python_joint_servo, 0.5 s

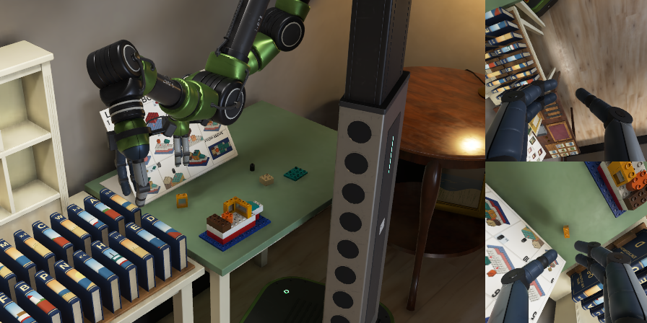R joints -60 24 52 -36 -94 -64, 378 169 908, 0 -1 -100, -60 80 0, 26, tips 0 -22 146, 12 21 146, -12 21 147. L joints 80 31 97 -35 -102 -136, 114 782 1227, 0 0 -100, -77 64 0, 28, tips 0 23 145, 12 -22 147, -12 -21 146. Torso joints 831. Base. Camera -534 1718 1967, 36 -78 -51, -91 -42 1
right.servo_j([-1.051, 0.424, 0.914, -0.633, -1.648, -1.111])
right.gripper.move(0.026)
right.move_thumb(0.000, -0.022, 0.146)
right.move_index(0.012, 0.021, 0.146)
right.move_middle(-0.012, 0.021, 0.147)
left.servo_j([1.403, 0.542, 1.691, -0.603, -1.784, -2.369])
left.gripper.move(0.028)
left.move_thumb(0.000, 0.023, 0.145)
left.move_index(0.012, -0.022, 0.147)
left.move_middle(-0.012, -0.021, 0.146)
torso.move(0.831)
base.move(0.000, 0.000, 0.000)

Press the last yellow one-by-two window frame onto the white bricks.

right.servo_j([-1.051, 0.442, 0.856, -0.632, -1.615, -1.085])
right.move_thumb(0.000, -0.022, 0.145)
left.servo_j([1.402, 0.530, 1.679, -0.601, -1.764, -2.354])
left.move_middle(-0.012, -0.022, 0.146)
torso.move(0.801)
